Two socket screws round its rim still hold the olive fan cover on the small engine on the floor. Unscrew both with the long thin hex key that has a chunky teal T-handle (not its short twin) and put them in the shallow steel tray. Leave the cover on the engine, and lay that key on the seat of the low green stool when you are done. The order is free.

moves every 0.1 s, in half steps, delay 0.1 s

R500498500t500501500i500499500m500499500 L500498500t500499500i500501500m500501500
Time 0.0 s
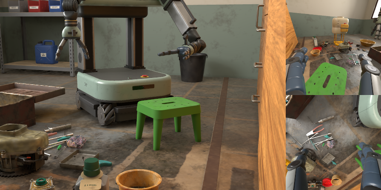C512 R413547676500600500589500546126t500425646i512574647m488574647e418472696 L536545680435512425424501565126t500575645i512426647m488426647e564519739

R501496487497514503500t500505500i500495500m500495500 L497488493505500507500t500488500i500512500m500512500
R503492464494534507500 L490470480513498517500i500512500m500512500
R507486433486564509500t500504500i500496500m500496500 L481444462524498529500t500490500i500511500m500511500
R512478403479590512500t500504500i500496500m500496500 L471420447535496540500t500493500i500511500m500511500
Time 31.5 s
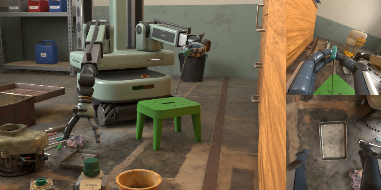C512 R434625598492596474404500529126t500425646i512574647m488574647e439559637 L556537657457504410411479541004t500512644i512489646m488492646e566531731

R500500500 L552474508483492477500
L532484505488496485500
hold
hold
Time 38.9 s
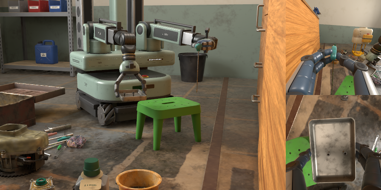C512 R490584635507596473403500475104t500438646i512559647m488559647e475524674 L566533658462500408408500538005t500513645i512490645m488492646e573529733

R606502581499474498500
R605504580501472497500
R597516574502474499500
R585530564502478499500
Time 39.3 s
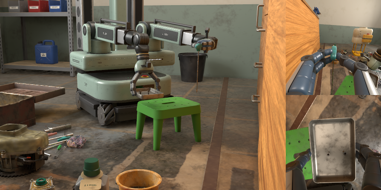C512 R507585648511596475408500460104t500438646i512559647m488559647e487525684 L566533658462500408408500538005t500513645i512490645m488492646e573529733

R561544547500484500500
R537550529
R518546514
R507534506
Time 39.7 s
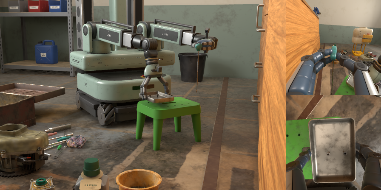C512 R515592654512596475411499454104t500438646i512559647m488559647e492529689 L566533658462500408408500538005t500513645i512490645m488492646e573529733

R503522503
R501512502
R500508500
hold
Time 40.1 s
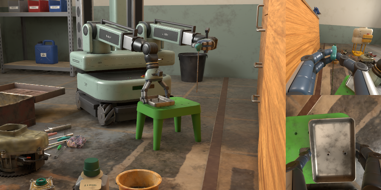C512 R515596655512596475411500454104t500438646i512559647m488559647e492533689 L566533658462500408408500538005t500513645i512490645m488492646e573529733

R499504498
R500502500
hold
hold
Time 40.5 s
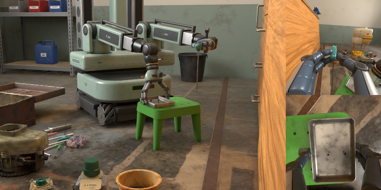C512 R515597654512596475411500454104t500438646i512559647m488559647e492534689 L566533658462500408408500538005t500513645i512490645m488492646e573529733

hold
R500500500
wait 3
R498500501t500509501i500492501m500492501
Rt500501500i500500501m500500501
Rt500498500i500502500m500502500
R500500500t500496500i500504500m500504500
Rt500491500i500510500m500510500
Rm500510500
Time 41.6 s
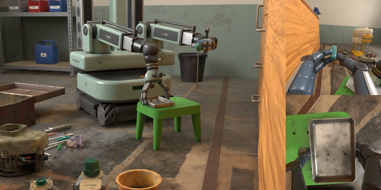C512 R515597655512596475411500454110t500435645i512562647m488562647e492534689 L566533658462500408408500538005t500513645i512490645m488492646e573529733

Rt500496500m500506500
hold
hold
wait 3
R497480499
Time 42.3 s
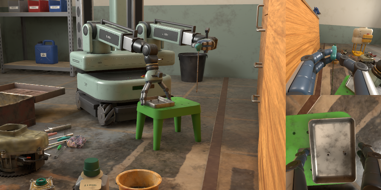C512 R515598655512596475411500454126t500428645i512571647m488571647e492534689 L566533658462500408408500538005t500513645i512490645m488492646e573529733

R495458498
R492434495
R489424494
R492440495
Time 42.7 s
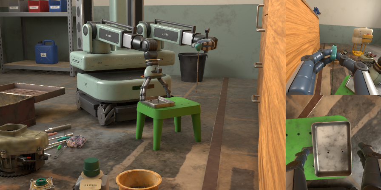C512 R514591654513596475411500454126t500428645i512571647m488571647e492530689 L566533658462500408408500538005t500513645i512490645m488492646e573529733

hold
R497488499
hold
hold
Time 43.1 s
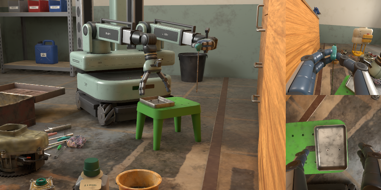C512 R513585654513596476411500454126t500428645i512571647m488571647e491524688 L566533658462500408408500538005t500513645i512490645m488492646e573530733

R486498492499504498500t500506500i500496500m500496500
R470496484497510499500
R440492467495522498500t500505500i500496500m500496500
R416490453493532498500t500503500i500497500m500496500
R394490440490538497500i500497500m500496500
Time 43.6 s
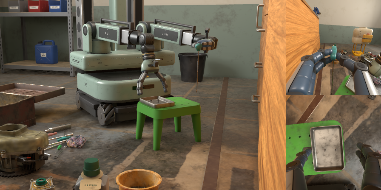C512 R509585651512596474409500458116t500433646i512567647m488567647e488524688 L566533658462500408408500538005t500513645i512490645m488492646e573529733

R383492436489542498500t500502500i500497500m500496500
R376496434489540500500t500502500i500497500m500496500
R373504437489538500500t500503500i500497500
R373512442487534501500t500503500i500497500m500497500
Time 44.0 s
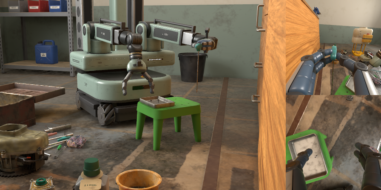C512 R489583640506594466402500482108t500437646i512562647m488561647e472524682 L566533658462500408408500538005t500513645i512490645m488492646e573529733

R370522447488530502500t500503500i500497500m500497500
R372532451487524505500t500503500i500497500m500496500
R371542455487518505500t500503500
R373546459488514507500t500497500i500497500m500496500
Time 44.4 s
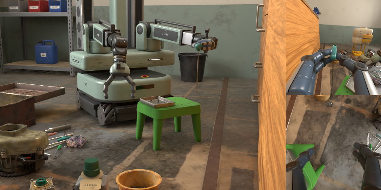C512 R470587631500592460400499497101t500440646i512559647m488558647e462528679 L566533658462500408408500538005t500513645i512490645m488492646e573529733

R374550463488512507500m500496500
R374552463488512507500i500497500m500496500
R374552463488512507500i500497500m500496500
R374552463488512507500i500497500m500496500
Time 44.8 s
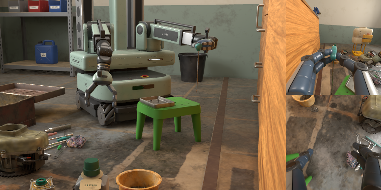C512 R446596623493588454400495506100t500438646i512556647m488553647e446538676 L566533658462500408408500538005t500513645i512490645m488492646e573529733

R374552463488512507500i500497500m500496500
R374552463488512507500i500497500m500496500
R374552463486512508500i500497500m500496500
R374552463488512507500i500497500m500496500
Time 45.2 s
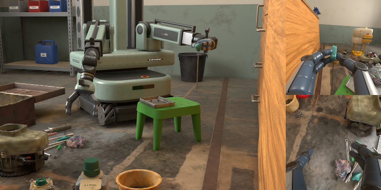C512 R428604618488585449401493512097t500437646i512553647m488549647e436544673 L566533658462500408408500538005t500513645i512490645m488492646e573529733

R374554463488512507500i500496500m500496500
R377556459488512507500m500496500
R381562458488512507500i500496500m500496500
R390572452490510506500i500496500m500495500
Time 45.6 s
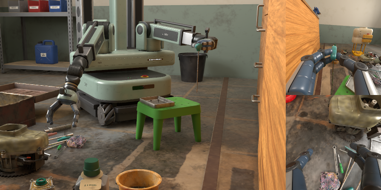C512 R405614610481580444402490520092t500437646i512549647m488544647e419557667 L566533658462500408408500538005t500513645i512490645m488492646e573529733

R398582447493508505500i500496500m500495500
R414590443495506504500i500496500m500495500
R430592441i500496500m500495500
R452578452496502501500i500496500m500495500
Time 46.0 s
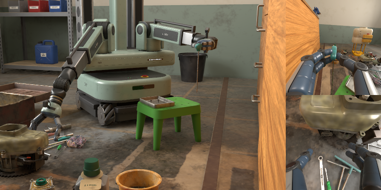C512 R389627601476577441404489524087t500437646i512544647m488539647e408571658 L566533658462500408408500538005t500513645i512490645m488492646e573529733

R469556465i500496500m500495500
R485532482i500495500m500495500
Ri500495500m500495500
Ri500495500m500494500
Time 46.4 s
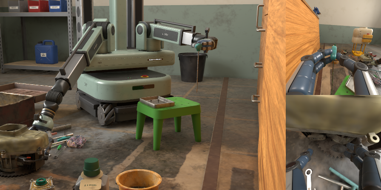C512 R384637596476577440404489525082t500437646i512539647m488533647e404578653 L566533658462500408408500538005t500513645i512490645m488492646e573529733

Ri500495500m500494500
Ri500495500m500494500
Ri500494500m500494500
Ri500494500m500494500
